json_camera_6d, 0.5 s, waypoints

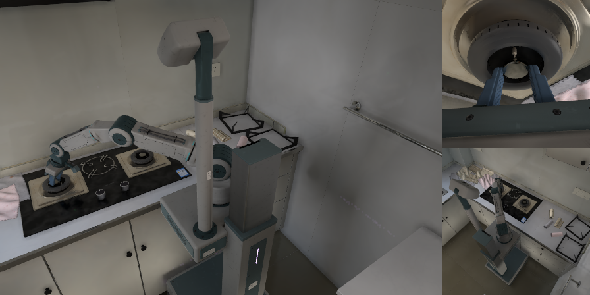R -782 152 1443, -43 69 58, -21 54 -81, 35. Base. Camera 996, 2 -83 -56
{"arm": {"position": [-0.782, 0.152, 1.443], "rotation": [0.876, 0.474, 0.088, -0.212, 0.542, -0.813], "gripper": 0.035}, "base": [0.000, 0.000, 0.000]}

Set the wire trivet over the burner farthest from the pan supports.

{"arm": {"position": [-0.782, 0.152, 1.443], "rotation": [0.879, 0.468, 0.085, -0.212, 0.545, -0.811], "gripper": 0.050}, "base": [0.000, 0.000, 0.000]}
